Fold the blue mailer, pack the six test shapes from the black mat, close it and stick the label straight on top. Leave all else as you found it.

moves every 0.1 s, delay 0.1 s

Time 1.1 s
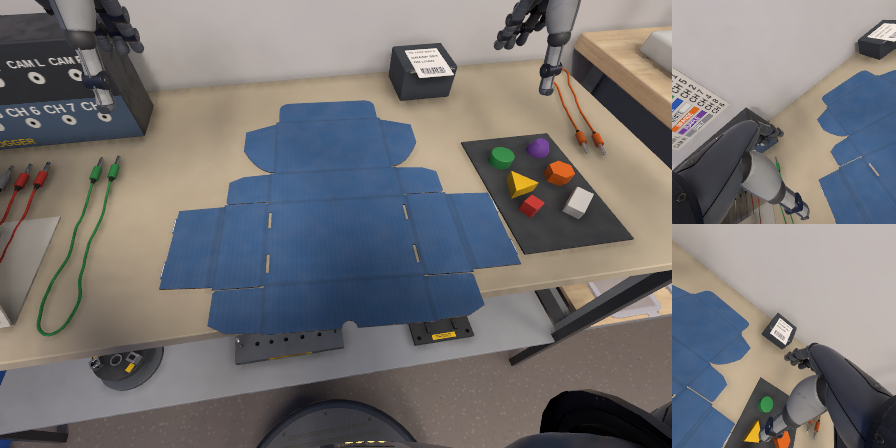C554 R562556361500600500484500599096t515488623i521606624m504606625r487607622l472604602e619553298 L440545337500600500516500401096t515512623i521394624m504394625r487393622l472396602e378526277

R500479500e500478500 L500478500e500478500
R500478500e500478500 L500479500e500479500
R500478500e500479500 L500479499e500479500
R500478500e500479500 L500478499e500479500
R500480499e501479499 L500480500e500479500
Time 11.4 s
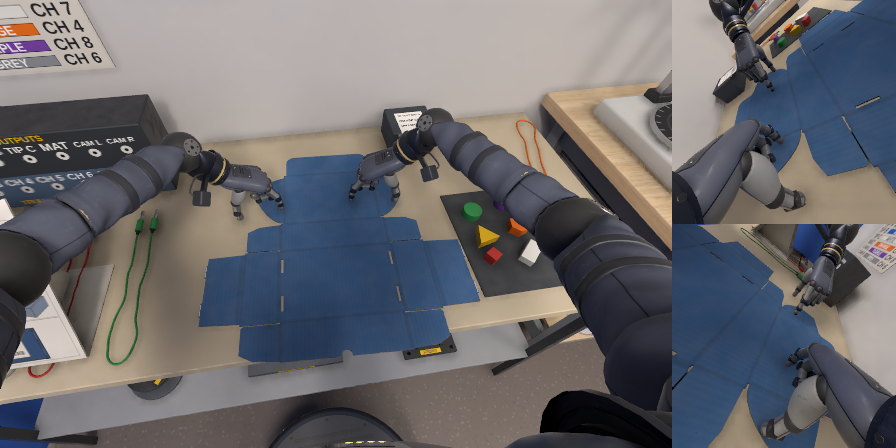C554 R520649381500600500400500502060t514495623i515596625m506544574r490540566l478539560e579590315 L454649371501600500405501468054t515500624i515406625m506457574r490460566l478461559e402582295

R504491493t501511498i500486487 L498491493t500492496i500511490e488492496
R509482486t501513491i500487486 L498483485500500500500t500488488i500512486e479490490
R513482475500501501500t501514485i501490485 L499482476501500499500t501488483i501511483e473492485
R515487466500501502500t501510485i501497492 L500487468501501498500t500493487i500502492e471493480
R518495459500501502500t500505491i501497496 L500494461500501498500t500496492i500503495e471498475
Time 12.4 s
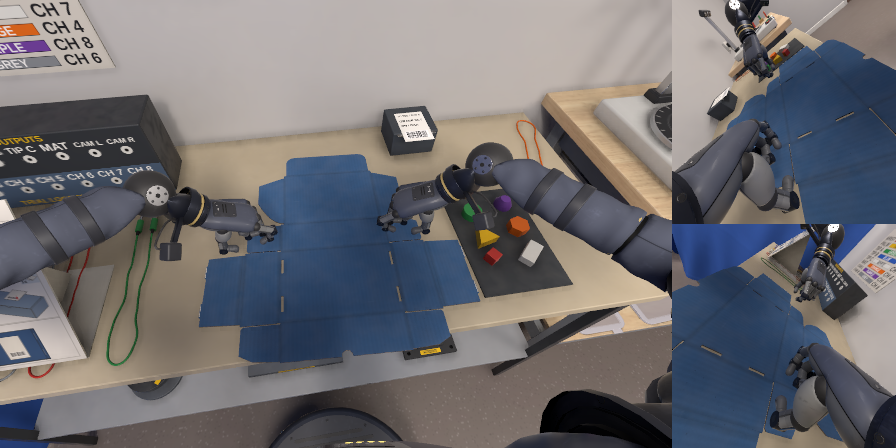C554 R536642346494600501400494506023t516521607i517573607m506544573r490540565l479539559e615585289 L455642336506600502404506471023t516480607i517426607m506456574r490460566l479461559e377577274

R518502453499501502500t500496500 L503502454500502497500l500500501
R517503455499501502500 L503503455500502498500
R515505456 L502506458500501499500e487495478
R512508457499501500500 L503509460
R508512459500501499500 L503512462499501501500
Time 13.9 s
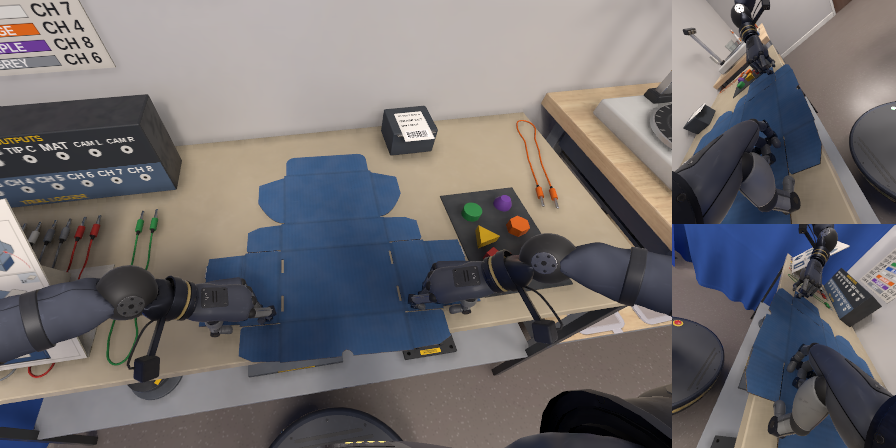C554 R546650311492600501401492508028t516517607i516577608m506544574r490540566l479539559e630570269 L457650303509600502404509474028t516483607i516423607m506457575r490460567l478461560e368577256

R500508502500500502500 L500509502500500498500
R499505504500500502500 L501505504500500497500
R498501507500500502500 L500501507501500498500
R497499511 L498499510501499499500
R496499513500499501500 L496499511
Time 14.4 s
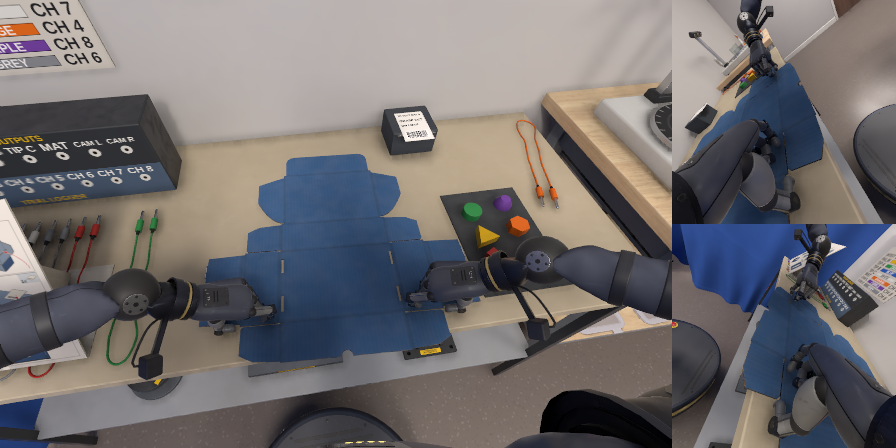C554 R545653315488599501401488508028t516517607i516577608m506544574r490540566l479539559e629573270 L457653306512599503404512474028t517483607i516423607m506457575r490460567l478461560e369578256

R495500516 L494500513500499500500
R493501519500499500500e492511512 L493500514500499500500
R492501522500498500500 L493500516500498500500
R491500523500498500500 L492500517500498500500
R490500523500498500500 L492500517500498500500
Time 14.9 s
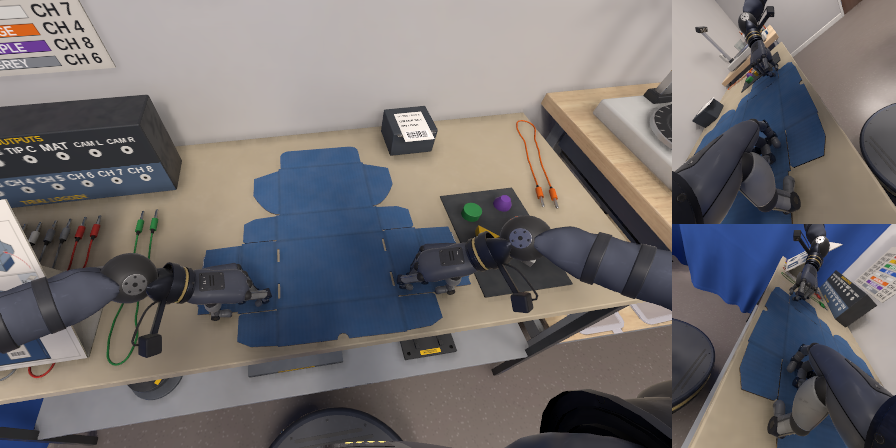C554 R541653325488599500401488505029t516517607i516577608m506544574r490540566l479539559e624580276 L453653314512599503405512471028t517483607i516423607m506457575r490460567l478461560e370579258

R490500522 L492500517500498500500
R492500520501499500500 L493500516t499500500
R493500518501498500500 L493500513500499500500
R495500513 L495500509
R497500507t499499500 L497500505500499500500
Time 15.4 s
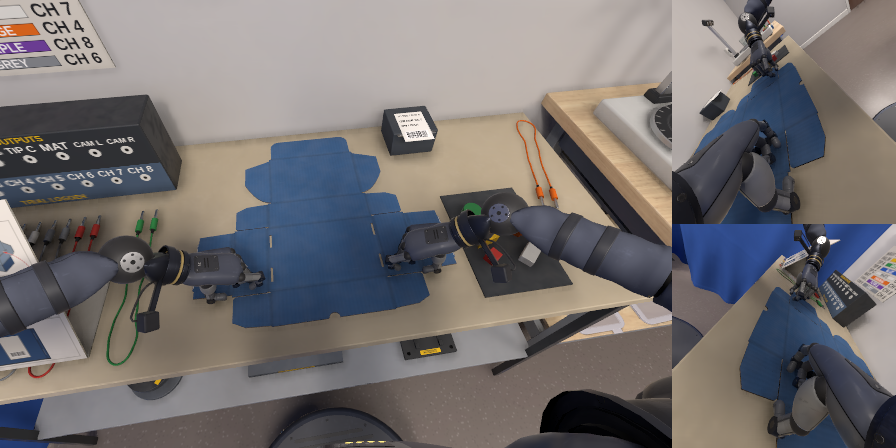C554 R537653335488599500401488502029t516517607i516577608m506544574r490540566l479539559e618586282 L449653322512599504406512469028t516483607i516423607m506457575r490460567l478461560e371579260

R501500498500500497500 L499500497499499503500e499494503
R504500490500500495500 L500500489499500505500t500501500
R505500485500500496500 L504500485499500504500
R504501483t500501500 L507500484
R503502487 L506502488500500500500
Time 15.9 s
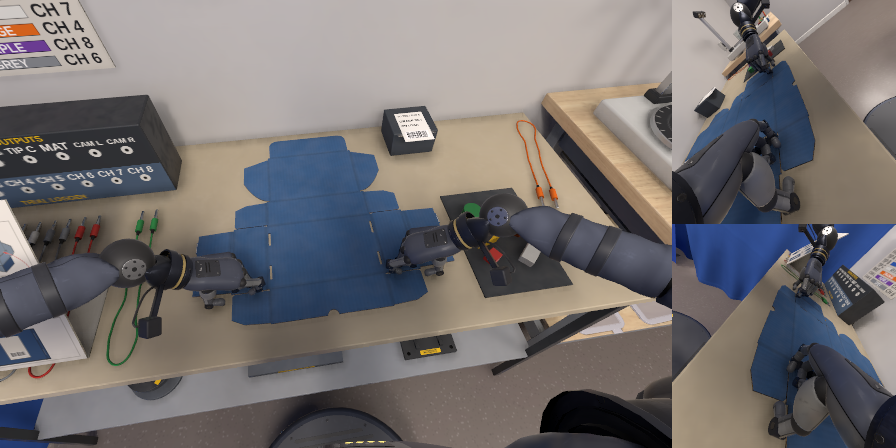C554 R539653330493600500400493502029t515516607i516577608m506544574r490540566l479539559e621584281 L450653317506600502406507468029t516484607i516423607m506457575r490460567l478461560e370577260

R501503493 L503504494
L501503498
R499502500t501500500
hold
hold
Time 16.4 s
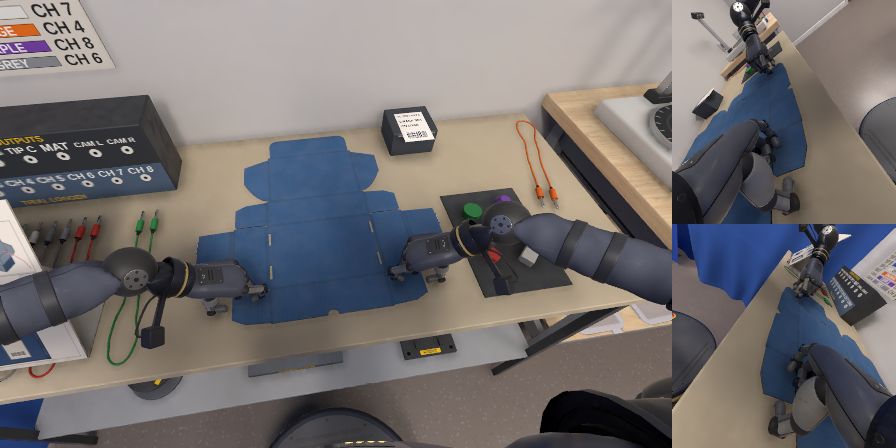C554 R539654329493600501400493502028t516517607i516577608m506544574r490540566l479539559e621584280 L451654315507600502406507468029t516484607i516423607m506457575r490460567l478461560e370578260

R499501498t501499500 L504501499t501500500
R497501497 L508501499
R496501497 L509501500
R495501498 L507501501
R496500499500500502500 L504500501501500498500
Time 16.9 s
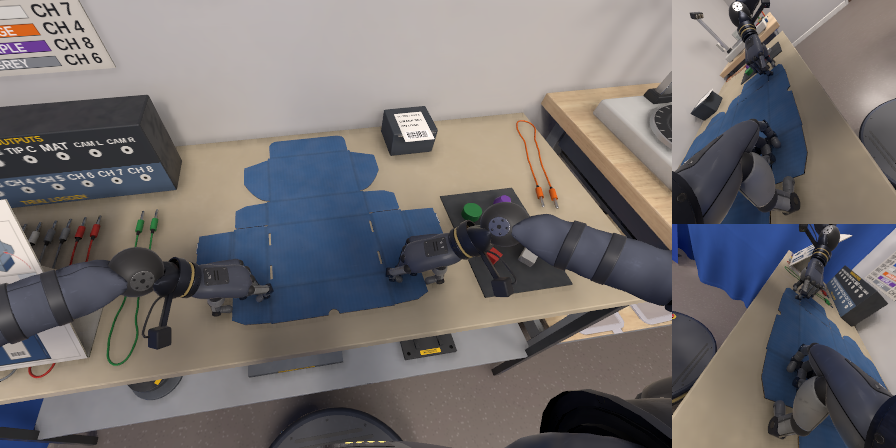C554 R537654328494600501400494502029t516516607i516577608m506544574r490540566l479539559e621584280 L454654315506600502406507468029t516484607i516423607m506457575r490460567l478461560e371578261

R497499499500500505500 L502499500502500495500t500499500
R497496499500500510500 L503496500503501490500
R497491499500500515500t501502499 L503491500504500486500t500498499
R498487499500500517500 L503487500505500484500
R497486499500500517500t501504498 L503486500505500484500t501496498
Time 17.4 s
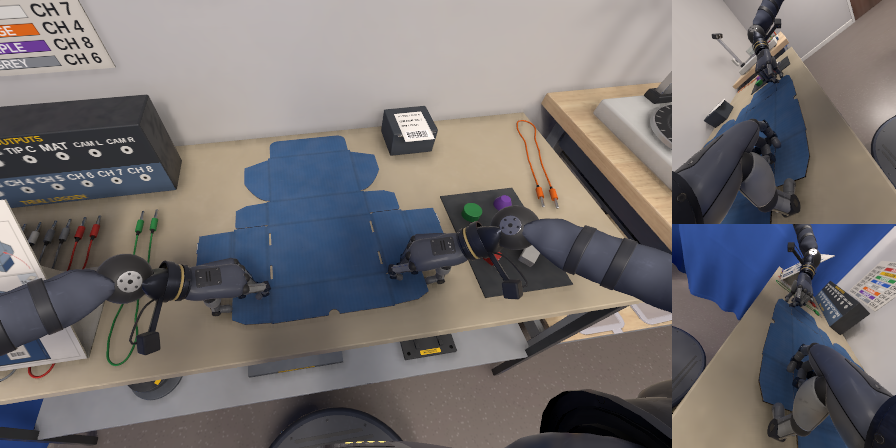C554 R537650328475597501403475502032t516514608i516577608m506544574r490540566l479539559e623583276 L455650315525597508408526469031t516486608i516423607m506457575r490460567l478461560e369580254

R495485499500500514500 L504484501505500487500
R492483499500501511500t501505498 L507483501504499490500t501495498
R489483498500500507500t500505498 L511483501502500494500
R485484497t500505498 L514484502500500497500t500495498e500496507
R482486497499500500500 L517486503499500500500e500492514
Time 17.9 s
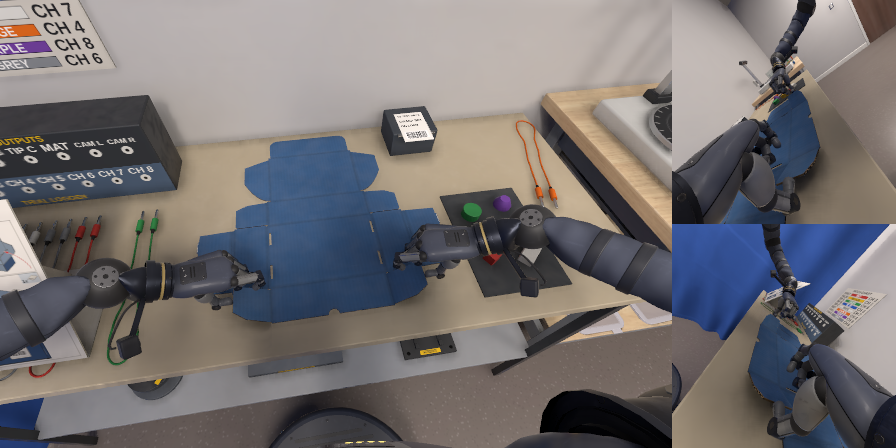C554 R534640328461592502408461501028t516517606i516577608m506544574r490540566l479539559e625582274 L457640316537592513413540471028t516483606i516423607m506457575r490460567l478461560e368580251

R483490498499500497500t500503499 L516489503499500503500
R499495501499500493500 L500494501497500507500
R518498506499500490500 L481497500496500510500t500501500
R526499518500500490500t500498501e502487507 L470499509497500510500t500503501
R524501528500500491500t500497501 L467502520497500508500
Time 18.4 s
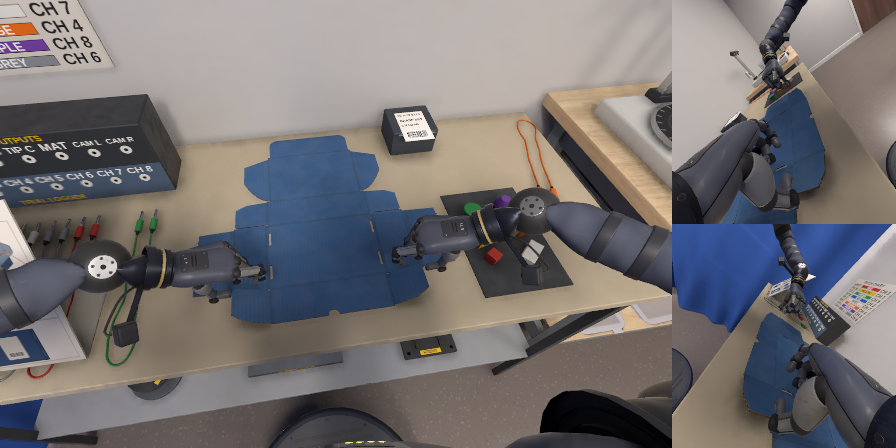C554 R538637330474597501404474502026t516519606i516577608m506544574r490540566l479539559e625577276 L453637317524597509408526469026t516481606i516423607m506457575r490460567l478461560e366572254

R523504534500500491500 L467504527497500507500t500503501
R523507537500500492500 L468506528497500508500
R522509535500500492500 L469509527498500508500
R520512532500500492500 L471512525498500507500
R518518530500500493500 L473517523498500507500
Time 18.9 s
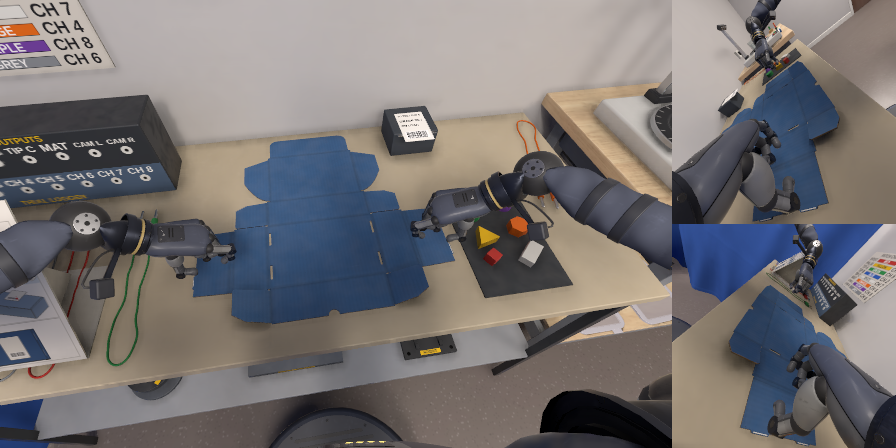C554 R551642349489599500401489502028t516517607i516577608m506544574r490540566l479539559e619581285 L435642331511599503406512468029t516484607i516423607m506456575r490460567l478461560e368573259

R515521527500500494500 L478521521498500506500e509504518
R508514516500500496500 L487515513499500504500
R503505506 L495505505
hold
R500498498
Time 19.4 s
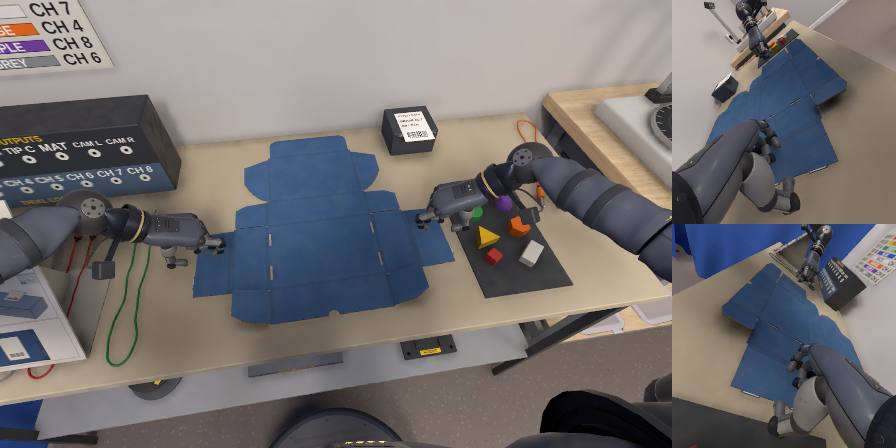C554 R555648356494600500400494502028t516517607i516577608m506544574r490540566l479539559e615584290 L428648337505600502405505468029t516484607i516423607m506456575r490460567l478461560e371574264

hold
hold
R500501501
L500500500
L500500500
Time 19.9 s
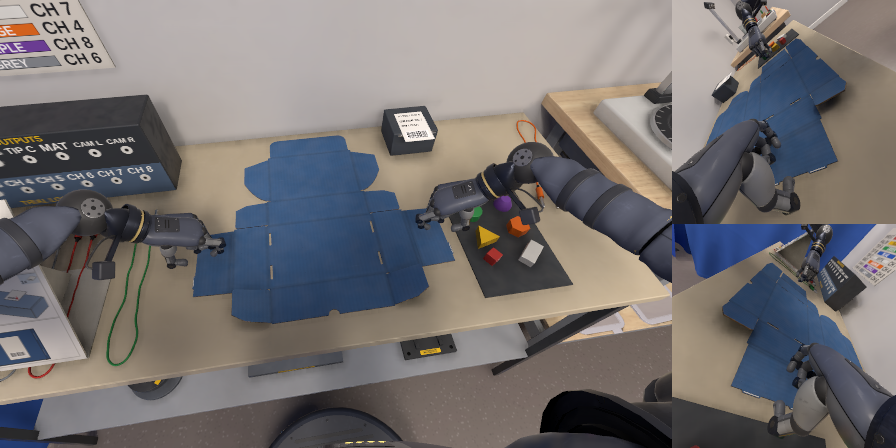C554 R555648356495600500400495502028t516517607i516577608m506544574r490540566l479539559e615584290 L428647337505600502405505468029t516484607i516423607m506456575r490460567l478461560e371574264

hold
hold
R499509500500500501500 L501509501500497499500
R499517500 L503517501500495498500
R499516499 L503516500500497499500
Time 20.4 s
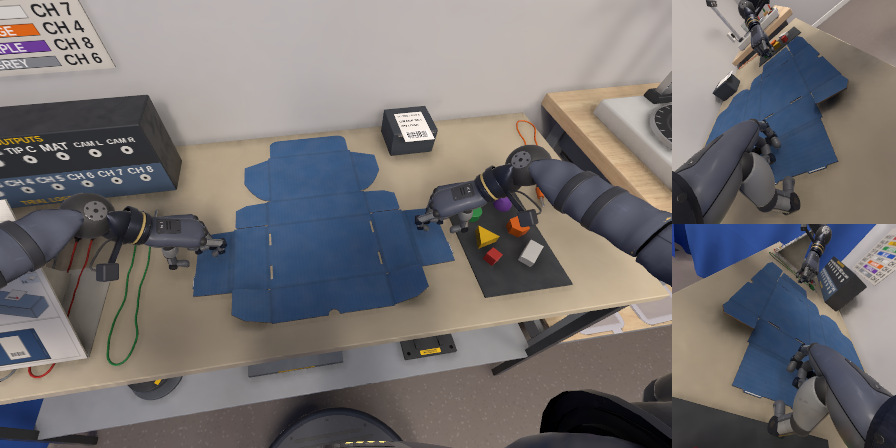C554 R555651357494600500400494502028t516517607i516577608m506544574r490540566l479539559e614586290 L429651337506600502407507464029t516484607i516423607m506456575r490460567l478461560e371576264

R499510499 L502510500500500501500
R498505499 L503505500500501501500
R496501499 L504502500500500500500
R494501499 L505501502500496499500
R494501500500500501500i499501500 L505501503501491499500
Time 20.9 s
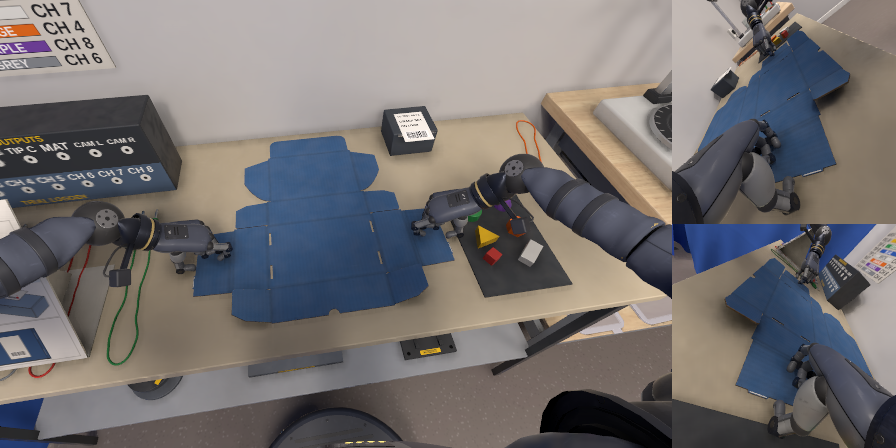C554 R554654356494600500400494502029t516517607i516577607m506544574r490540566l479539559e613588291 L430654338506600502408506462029t516484607i516423607m506456575r490460567l478461560e372577265

R495501500500500503500 L503501503501489498500
R496500500500500505500t499501500 L502500503502489496500
R496499500500500507500 L502499502503491494500t500498499
R496497499500500508500 L502497502504493493500
R497495499500500508500t499503499 L503495502505494492500t501497499
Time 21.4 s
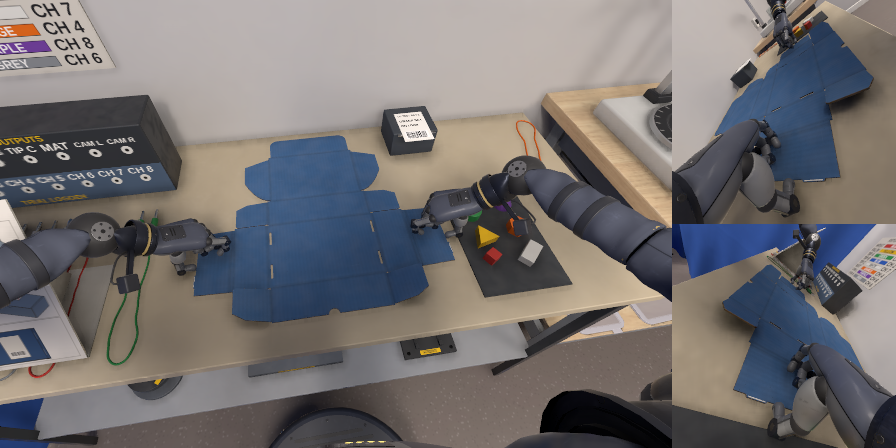C554 R553652356485599501401485502031t516514608i516578607m506544574r490540566l479539559e613589289 L430653339512599508416514447030t515485607i516423607m506456575r490460567l478461560e370577260

R497494500500500509500 L503493502505494492500
R497493499500500509500t501504498 L503492501505494493500t503496499
R496493499500500509500t501505497e501500498 L504492500505494493500t503496498
R496493499500500509500 L504492500505494492500
R495492499500500509500 L504492501505494492500t505495498
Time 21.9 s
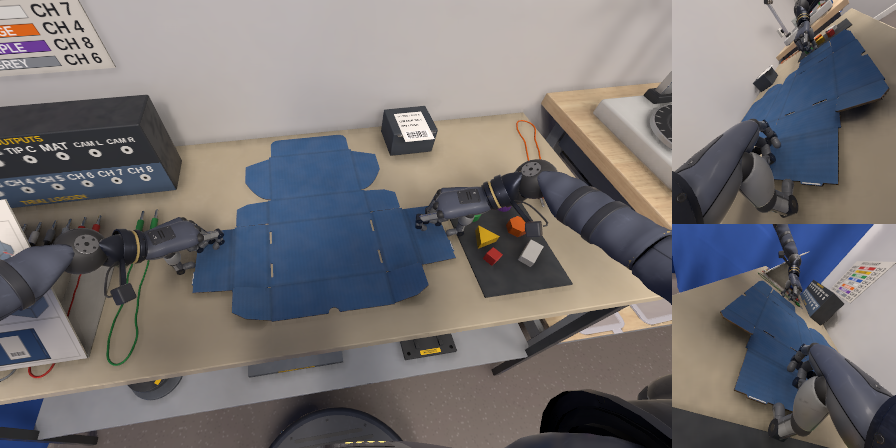C554 R553649356471596501404471502031t516515608i516578607m506544574r490540566l479539559e614589287 L430649340523595519425530440030t513485608i516423607m506456575r490460567l478461560e368579253

R493489498500500510500t501505497 L507489501505497492500t505495498
R491485498499500510500 L510485500505501493500
R488484498499500507500t501505498 L514483499504506495500t506496498
R484485497 L518484500501510497500
R481487497500500499500 L521486500499512499500t506498499e502496515
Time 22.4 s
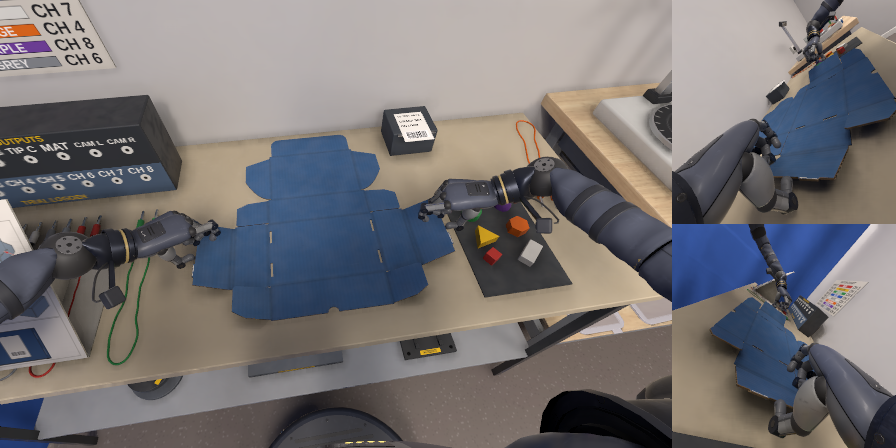C554 R550640356460592501408460502027t516519606i516578607m506544574r490540566l479539559e615589286 L432640341532592524425540447026t515481606i516423607m506456575r490460567l478461560e368581251

R482490498499500497500t501501499 L520490500497511502500t506499499e503494518
R494495499499500495500 L508495498496509505500t505501500e501493513
R506499501499500493500t501498500 L496499497496507507500t504502500
R513498503500500491500t500497501 L488498497496506508500t499503501
R512496505500500491500 L488497499496506507500t496503501
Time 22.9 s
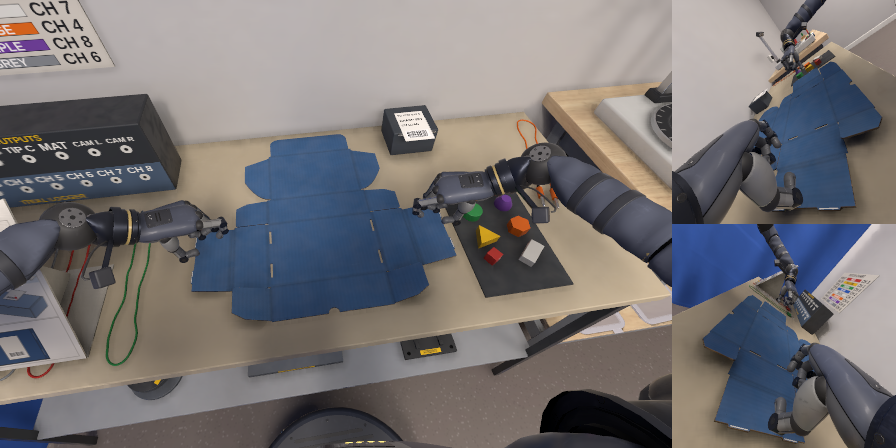C554 R550637356471596501404471503026t517519606i516578607m506544574r490540566l479539559e617585287 L434637339526596513414529458026t520481606i516423607m506456575r490460567l478461560e368576256

R498500517500500493500t499497501 L497499516497507506500
R482503532500500495500 L509502535498508505500
R474505540500500495500 L514505545498507505500
R473506540500500495500e463502537 L514506546498505505500e531503546
R474508535500500494500 L514508540498503505500e533502542
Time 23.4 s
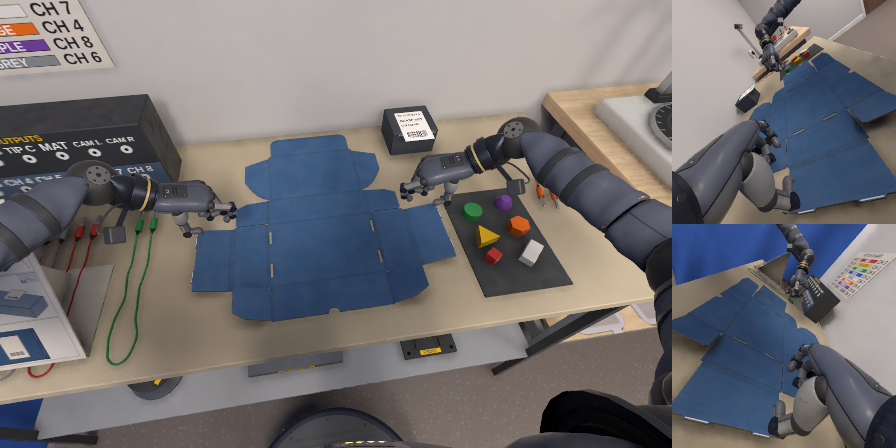C554 R542639371482598500402482502029t516517607i516578607m506544574r490540566l479539559e603587301 L437639355517598505407518468028t516483606i516423607m506456575r490460567l478461560e380578275

R475512530501500494500 L515512535499501506500e534502537
R476521524501500493500 L515521530499500507500
R479526519500500493500 L514526525499499507500
R488518511500500495500 L509518514
R496506503 L503506504500500502500
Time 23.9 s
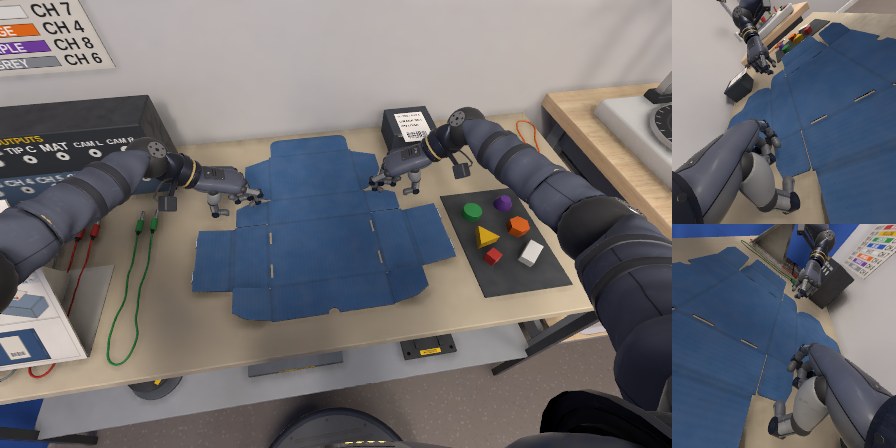C554 R531649383493600499400493502029t516516607i516578607m506544574r490540566l479539559e584588314 L444649370507600502406508468028t516483606i516423607m506456575r490460567l478461560e397581291

hold
hold
hold
hold
R500507501 L501507502
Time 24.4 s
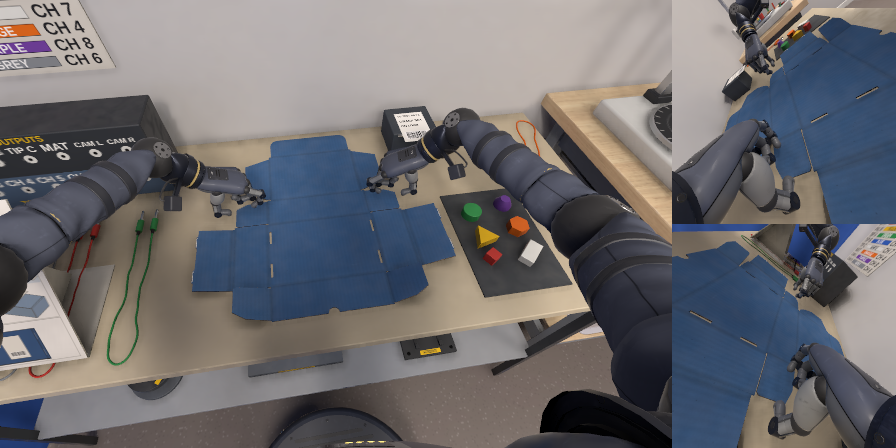C554 R531649384494600500400494502029t516516607i516578607m506544574r490540566l479539559e584588314 L444649370507600502405507468028t516483606i516423607m506456575r490460567l478461560e397581292

R500513500 L501513502
R499512500 L501512501
R499507500 L501508500
R497503500 L503503500
R496501499 L505501500
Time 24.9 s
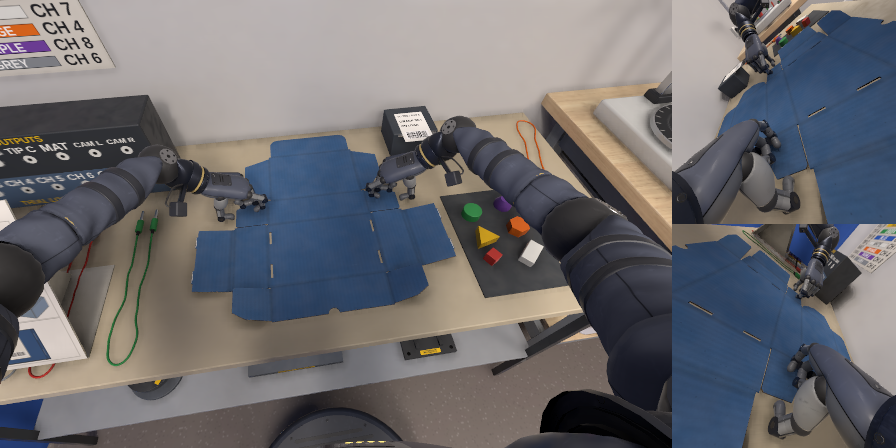C554 R531654384493600500400493502029t516517607i516578607m506544574r490540566l479539559e581589314 L444654371507600502405507468028t516483606i516423607m506456575r490460567l478461560e400584293

R495501499 L506501501t500501500
R495501499500501501500 L505500501500500499500
R496500499500500502500 L504500501501500498500
R497499499500500505500t501501500 L503499500501500495500
R497495500500500510500 L503496500503500490500
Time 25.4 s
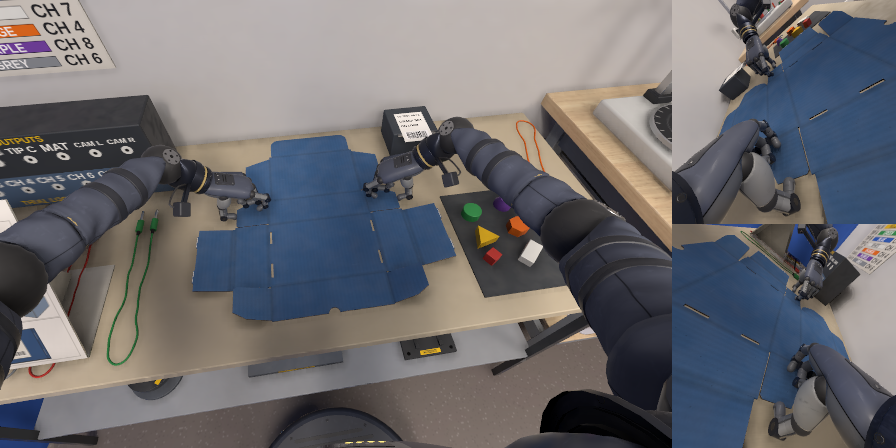C554 R529653384490600500401490503031t515515607i516578607m506544574r490540566l479539559e581590314 L446653372510599503406510468030t516485607i516423607m506456575r490460567l478461560e400584293

R497491499500500514500 L503491500504500486500
R497488499501500516500t501503499 L503487500505500485500t500498499
R497486499501500517500 L503485499505500485500t500497499
R495484498500500514500t501504498 L505484499505501486500t500496499e496505494
R492483498500500511500 L508483501503501489500
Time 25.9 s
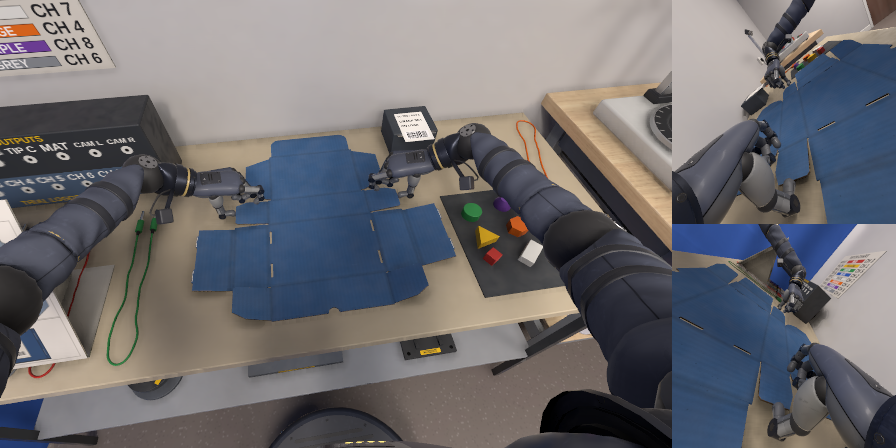C554 R529646384465594501406465503031t516514608i516578607m506544574r490540566l479539559e583593311 L447647372534593512411536470031t515486608i516423607m506456575r490460567l478461560e397589288

R488483498500499507500t501505498 L512482502502500494500t500496498
R485484498 L515483502t500495498
R482486498499500499500t500504498 L518486502499500500500
R484490498499500496500e505495501 L516490502498500503500
R500495501499500492500e508490503 L500495500497501507500
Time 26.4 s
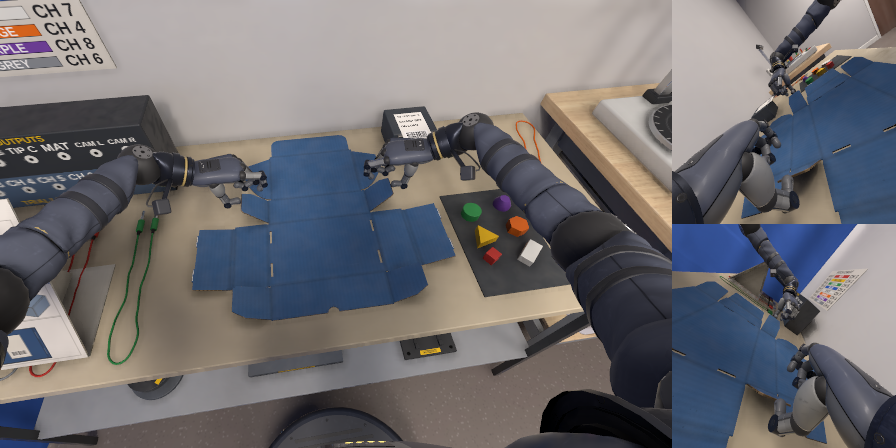C554 R523637383463593501407463502026t516520605i516578607m506544574r490540566l479539559e585591312 L452637373535593512412538470026t515481606i516423607m506456575r490460567l478461560e396586289

R517498504499500490500t500499500 L484498498496500510500
R517498503500500493500t500497501 L484497498498500507500t501502501
L494497498t500503501
R501499499t500497501 L498499499500500500500
hold
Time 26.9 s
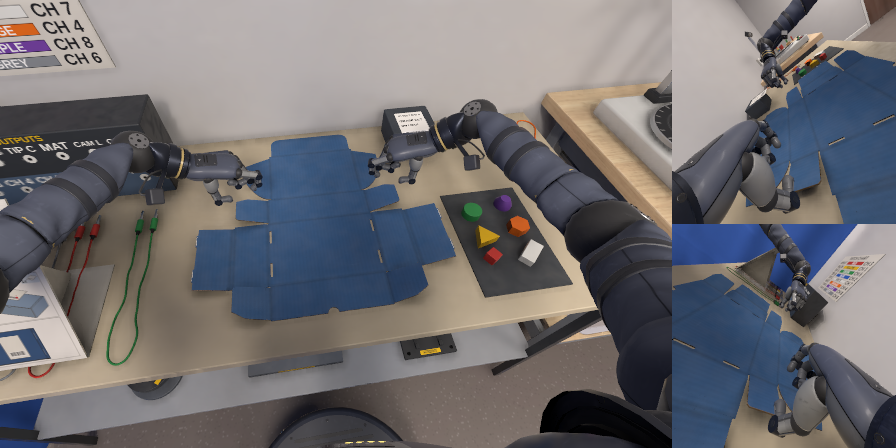C554 R528636384473596501404473503028t516517606i516578607m506544574r490540566l479539559e588588312 L447636372526596509409528470028t516483607i516423607m506456575r490460567l478461560e393582289

R499500498t499496503i499504504
R489498483500500497500t499492511i499511516
R479496467500500493500t499485516i499514517
R474496459500500491500t501485514
R474496458500500492500i501507503 L500502499
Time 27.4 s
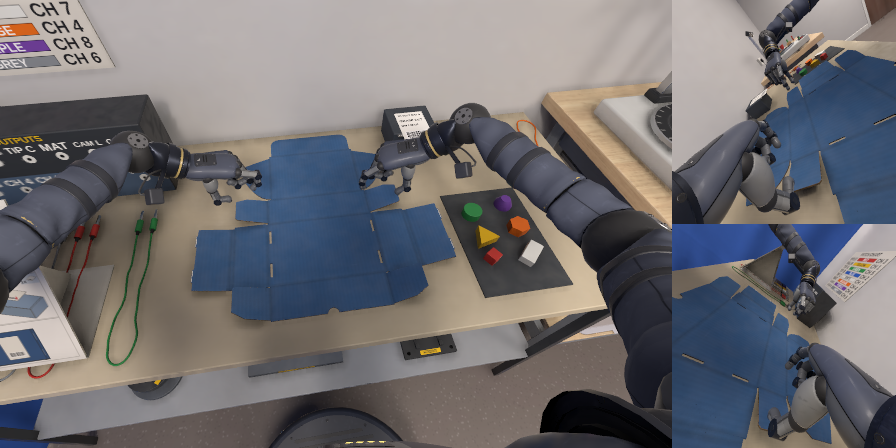C554 R521635372482598501402481503050t515503622i515592625m506544574r490540566l479539559e594589308 L447636372527596509409528470028t516483607i516423607m506456575r490460567l478461560e393582288

R474497459499500492500t501496502 L495513500500500499500
R474497461499500492500t500498500e507494499 L491525501501500498500
R475499464500500492500t500499500 L492530501501500498500
R477503466499500493500t499499500 L496527500
R480511473499500495500 L504518501500500501500
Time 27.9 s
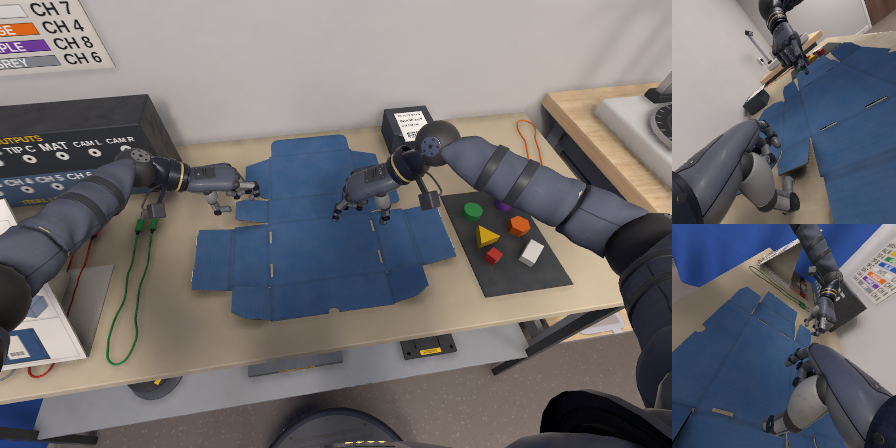C554 R508635351497600500400497503057t516498624i515596625m506544574r490540566l479539559e598587306 L444648372529595510410531470028t516483607i516423607m506456575r490460567l478461560e398588289

R484518481500500497500 L513509502499500503500
R488523489500500498500 L518503503e507496507
R492526495 L520498503
R496524499 L517487502501500497500
R498520499 L516477502502500494500
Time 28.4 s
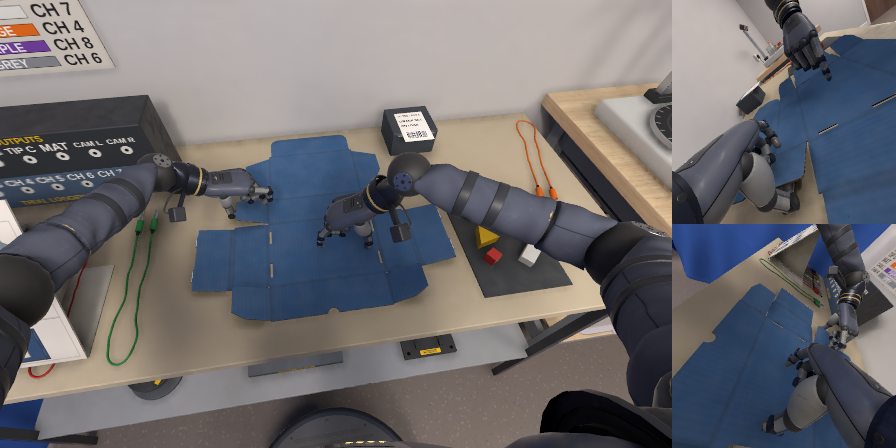C554 R502647345500600500400500503057t515498624i515596625m506544574r490540566l479539559e593593306 L453649373528595509409530470028t516483607i516423607m506456575r490460567l478461560e401588291

R499511499 L518475503502500495500
L524478503
L529486504
L531495505
Ri500501501 L530504505
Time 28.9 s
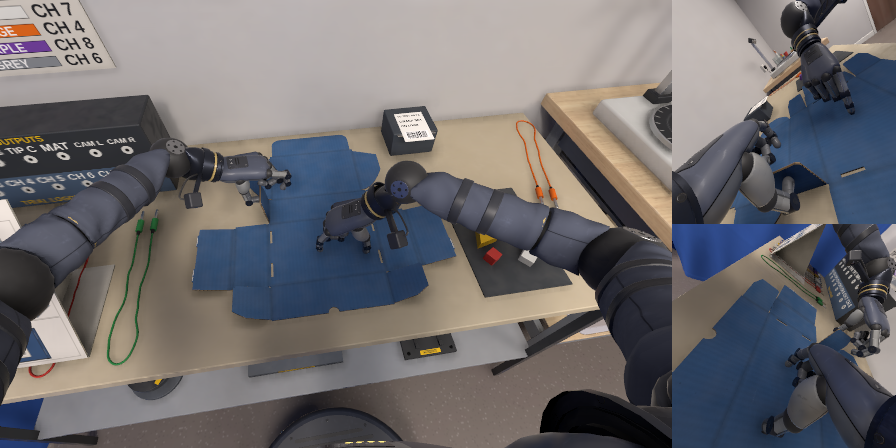C554 R502649346500600500400500503058t515497624i515595625m506544574r490540566l479539559e592594306 L466639375532594510411534471029t516484607i516423607m506456575r490460567l478461560e403586293

Rt500502501 L527510505t501500500e518503509
L522515503e517504507
Ri500502500 L516518503
Rt500506501i500497501r500500499 L512519502
Rt501516501i501488501m500500497r500500497l500500498 L508518502
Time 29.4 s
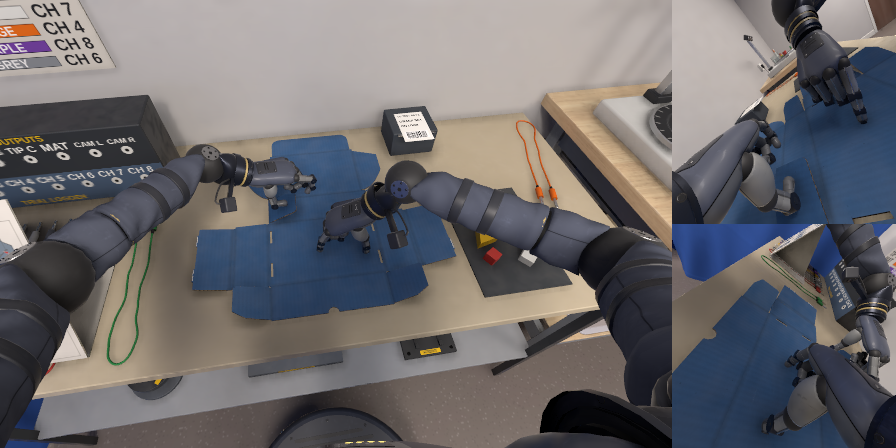C554 R502649346500600501400499503057t515497625i515595626m506544574r490540566l479539559e592594306 L477647377532594510411534471029t516484607i516423607m506456575r490460567l478461560e413589297

Rt501527500i501476500l501500497 L504511501
Rt502538497i503464498m500500497r500500497
Rt501529498i502473498m501500497r500500497l501501497
Rt501508499i501491499m501500497r500500497
Rt499471501i499525499m500499503r500500502l500500503
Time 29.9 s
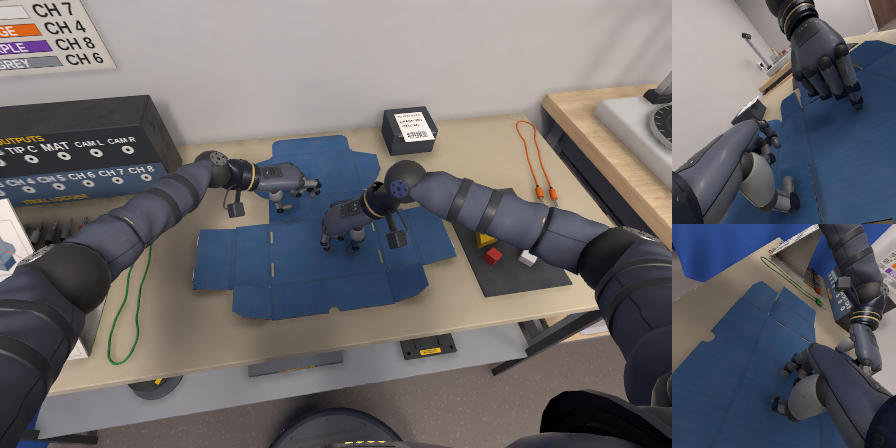C554 R501649346499600501400499503011t516531624i516569626m507544570r490540561l479540555e593594306 L479649377532594511411534471028t516483607i516423607m506456575r490460567l478461560e415590297

Rt499467501i499533498m500500505r500500502l500500503
Rt499470499i499537496 Lt500501500
Rt499475498i500515497r500500502l500500502 L499500501
Rt500481497i500498500r500500502 L493483500
Rt499486497i500492502r500500502 L486463499
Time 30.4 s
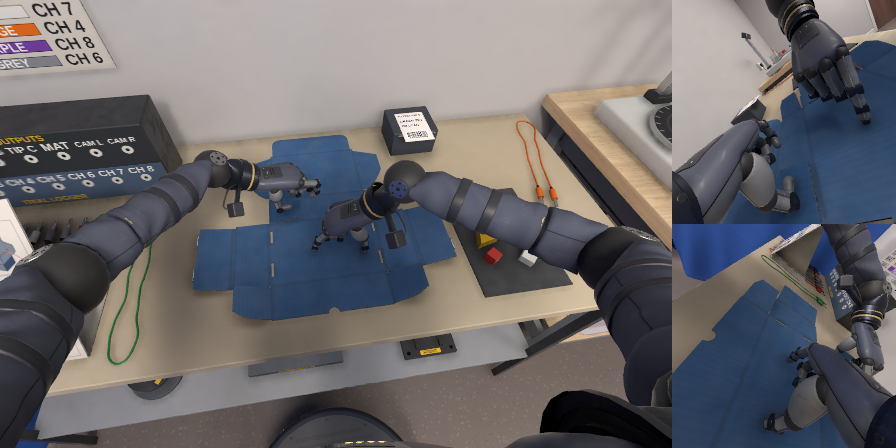C554 R502649345501600500400501503063t515495624i515603624m507544574r490540565l479539559e592594306 L477646376532594510411534471029t516483607i516423607m506456575r490460567l478461560e413589296

Ri500493502 L478454497e466478495
Ri500493502 L472459493e466479492
R502503500t500501500i500491502 L466471481e461486481
Rt500503501i500490502 L466485468e457492471
Rt500506502i500490502 L474496459
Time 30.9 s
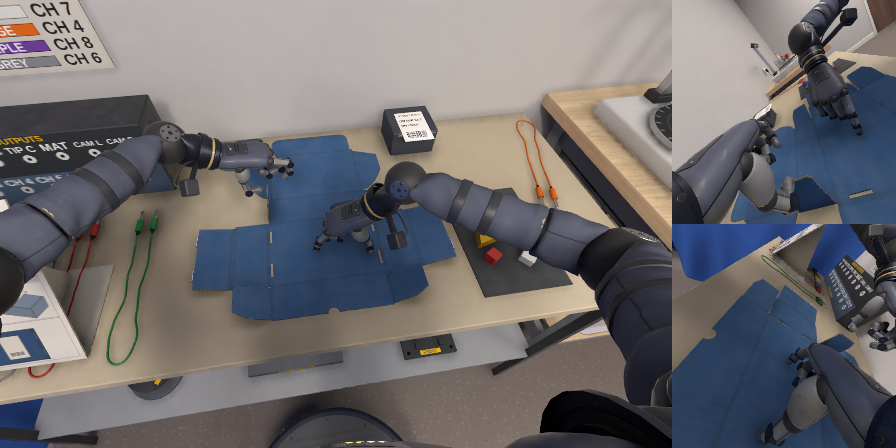C554 R501650345499600500400499503069t515488622i515601624m507544574r490540566l479539560e592594305 L461628368532594511411534470029t516484607i516423607m506457575r490460567l478461560e391580288

Rt500507502i500489502 L484504453
Rt501508502i501489502 L490506452499500501500
Rt501508502 L491506452e472493466
Rt501508501 L490507453499501501500
Rt500508501i501491501 L490508454499501501500
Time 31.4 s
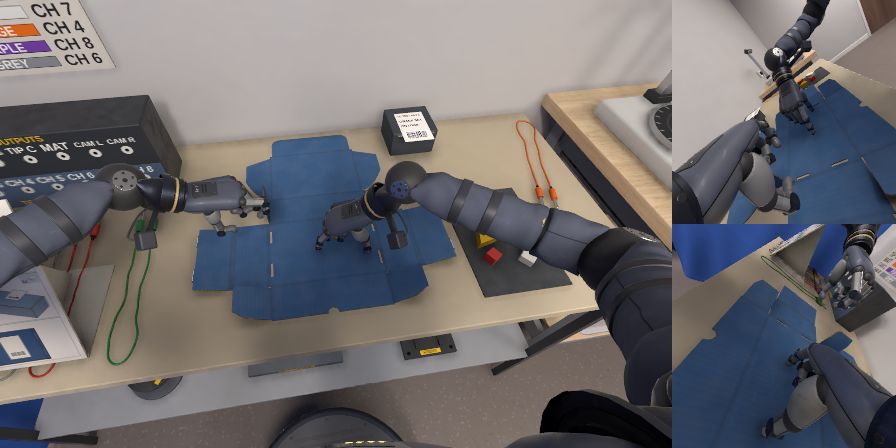C554 R501649346499600501400499503061t515494624i515596625m507544574r490540566l479539560e592594306 L454630342531595511410532470029t516484607i516423607m506457575r490460567l478461560e374578268

Rt500508501 L492513455499500501500
Rt500508501 L494517457
Ri501493501 L497523462
L499528469
Rt501507501i501494501 L500532478e499506490
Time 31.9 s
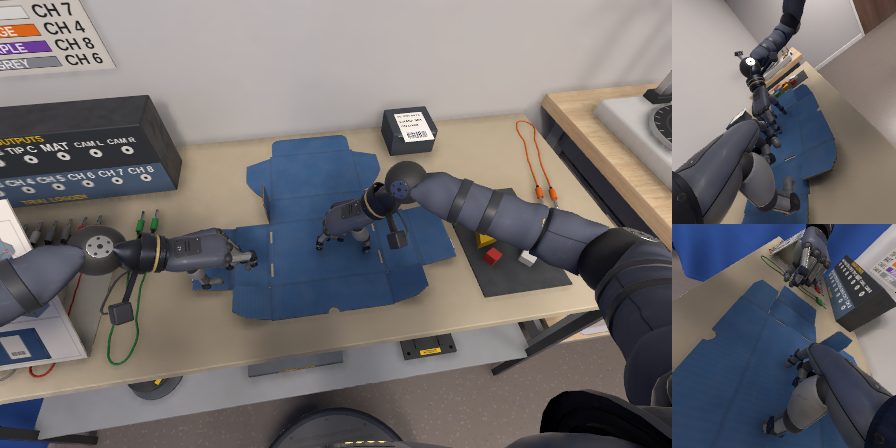C554 R502649346499600501400499503057t515497624i515594625m507544574r490540566l479539560e592594306 L452641320530595510410532470029t516484607i516423607m506457575r490460567l478461560e368579252

L502532486e502508497
Ri501495501 L507522494499500502500e505508505
L513510500498500504500
Rt501506501i501496501 L518503504
L520498504
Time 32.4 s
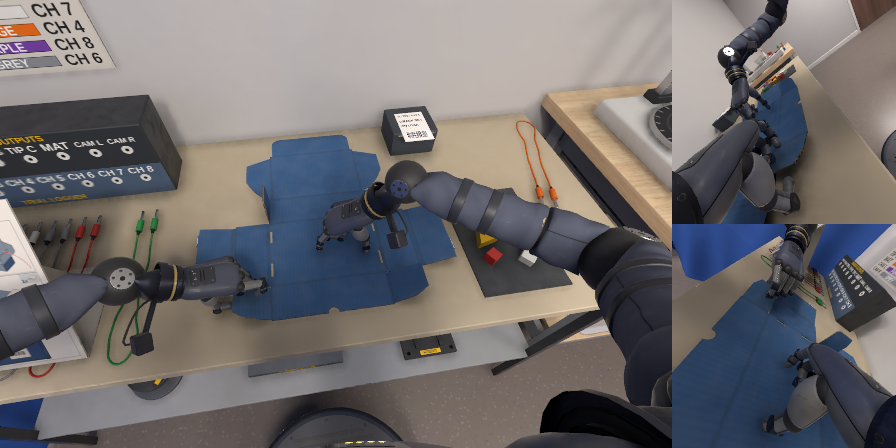C554 R502649346500600501400499503056t515498624i515594626m507544574r490540566l479539560e592594306 L457651317527596509409528470029t516484607i516423607m506457575r490460567l478461560e370581256

L517487503501500497500
Rt500505501i500496501 L515477503503500493500
Rt500504501 L518476503
Ri500497500 L524479503
L530486505t500499500
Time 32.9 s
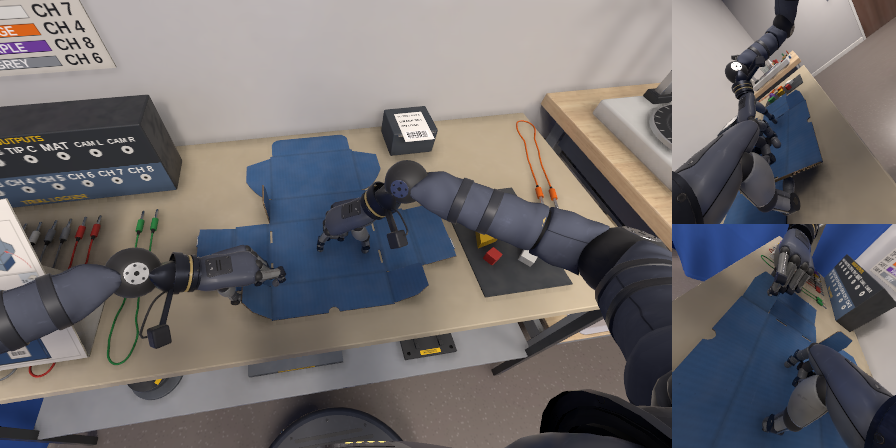C554 R502649346500600501400500503055t515499625i515594626m507544574r490540566l479539560e593594306 L467641318532594511411534471029t516484607i516423607m506457575r490460567l478461560e372581260

L532495506e512501525
Ri501498500 L530503505e514505523
Rt501503501 L527509504e516510519
L522514504
Rt500503500i500499501 L517518503
